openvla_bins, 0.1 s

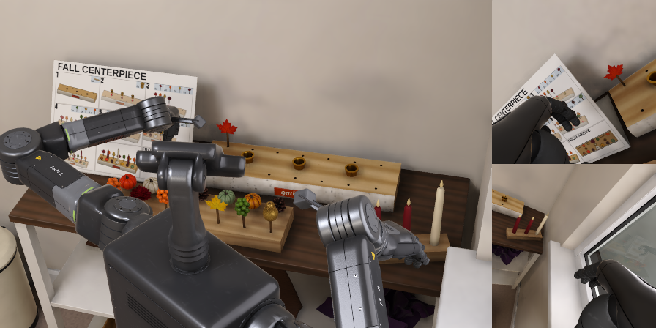R 217 177 1321, 6 77 64, 72 -47 51, 96, tips 15 -12 123, 21 106 124, 4 106 125, -13 107 122, -28 104 102. L -191 -60 2063, -5 65 76, -10 75 -65, 52, tips 15 -14 125, 24 -80 126, 7 -80 125, -10 -40 66, -21 -39 59. Base. Camera 1446, -6 -77 -63

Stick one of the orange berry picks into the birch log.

128 128 128 128 128 128 255 128 128 128 128 128 128 128 128 128 128 128 128 128 128 128 113 138 124 128 129 125 137 128 128 128 128 128 128 128 128 128 128 128 128 128 128 128 128 128 128
